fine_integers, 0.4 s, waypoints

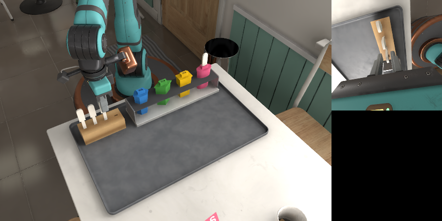R 448 -303 118, 0 0 -100, -100 9 0, 22. Camera 1082 -497 770, -56 38 -73, 57 82 -2
44779,-30325,11787,21130,-23238,-23,2208

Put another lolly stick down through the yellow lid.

44748,-30365,11632,21182,-23294,28,8
